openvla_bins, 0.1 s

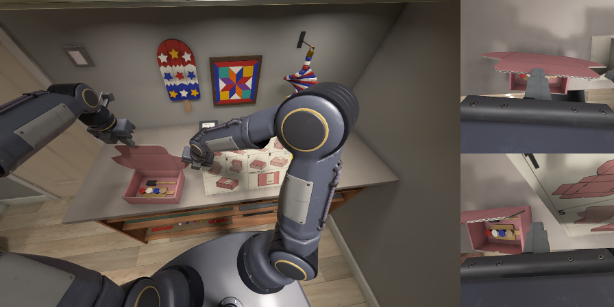R -152 50 657, -33 38 86, 94 23 26, 0. L -370 -38 570, 0 42 91, 100 0 0, 0. Base. Head -18 50. Camera 700, 0 -64 -77

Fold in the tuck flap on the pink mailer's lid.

128 128 128 128 128 128 0 128 136 126 128 128 128 0 128 128 128 128 128
